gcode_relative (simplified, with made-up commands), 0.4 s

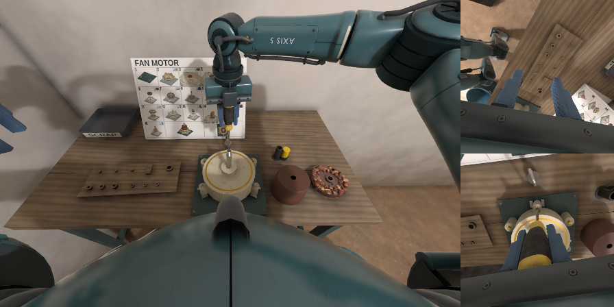R 484 6 190, 0 0 -100, 14 -99 0, 29. L 310 389 296, 0 0 -100, 94 34 0, 44. Base. Head 0 50. Camera 106 0 492, 64 0 -77, 0 -100 0

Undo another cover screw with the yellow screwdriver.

T1 G91 G1 X-0.2 Y-0.1 Z6.0 A-0.1 B0.1 C-0.6 S0.4
